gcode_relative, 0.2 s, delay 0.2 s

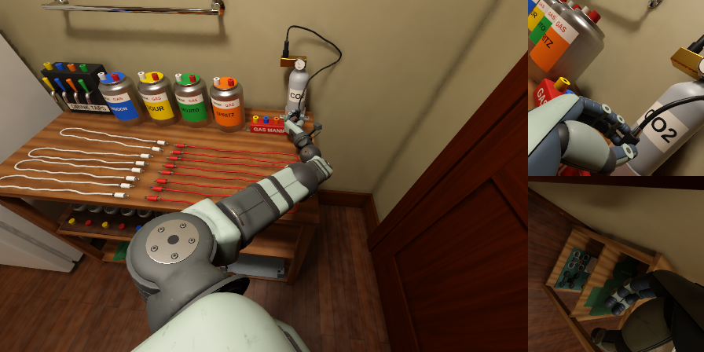R 166 -505 165, -65 39 -66, -12 -90 -41, 26, tips 13 20 104, 20 58 105, 5 59 105, -8 34 56. L 652 544 90, 87 49 8, 50 -87 -1, 10, tips 14 -28 104, 20 -51 105, 4 -50 105, -8 -37 47. Base. Head 52 50. Camera 101 59 582, 40 50 -77, 78 -62 0

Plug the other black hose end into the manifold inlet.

T1 G91 G1 X0.4 Y0.2 Z0.0 A0.0 B0.0 C0.0 S25.9
T2 G91 G1 X0.2 Y0.5 Z7.3 A0.0 B0.0 C0.0 S0.0
